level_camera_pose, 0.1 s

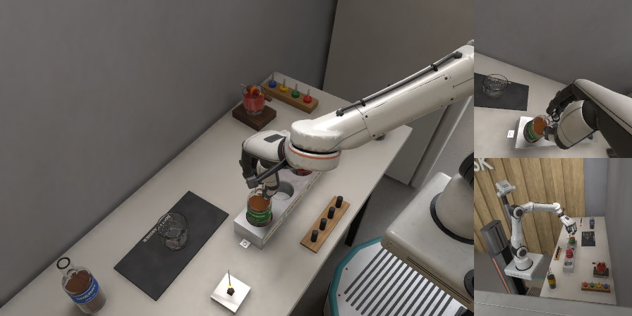R 36 724 560, -1 100 1, -45 -2 89, 29, tips 21 41 177, 34 92 178, 9 91 177, -14 60 82, -31 58 75. Base. Camera 916, -2 74 67, 100 3 0
R509681390499600501455498589029t500500500i500500500m500500500r500500500l500500500 B500500500

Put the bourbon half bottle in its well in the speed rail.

R509676390499600501455499589033t500498500i500503500m500504500r500498508l500498506
